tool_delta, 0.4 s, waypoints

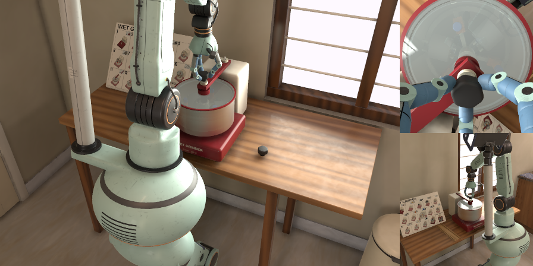R 2 696 1250, 0 100 0, -98 0 19, 29, tips 0 -22 145, 21 11 146, -19 10 145. Base. Camera 979, -1 61 79, 100 2 0

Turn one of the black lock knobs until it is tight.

R499501499500500605485t500519491i474487485m522487487 B500500500
